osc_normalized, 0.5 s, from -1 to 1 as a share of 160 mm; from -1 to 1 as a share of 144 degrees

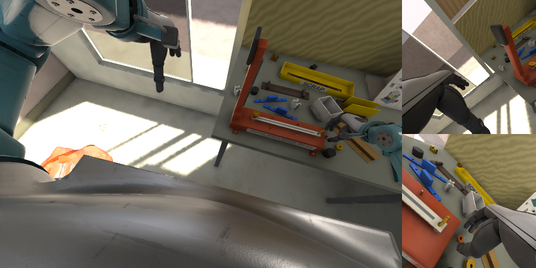R 485 -414 834, 0 -1 -100, 100 -9 0, 35, tips 15 21 124, 24 72 126, 6 71 125. L 387 158 1107, 0 0 -100, -100 0 0, 96, tips 15 12 123, 21 -106 124, 4 -106 125. Base. Camera 121 14 1360, 42 10 -90, 24 -97 0

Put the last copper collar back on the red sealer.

[0.006, -0.013, -0.119, 0.004, -0.003, 0.003, 0.58, 0.000, 0.055, 0.000, 0.001, -0.062, 0.001, 0.000, -0.038, 0.000, 0.000, 0.000, 0.000, 0.000, 0.000, 0.000, -1.00, 0.000, 0.000, 0.000, 0.000, 0.000, 0.000, 0.000, 0.000, 0.000, 0.000, 0.000, 0.000]
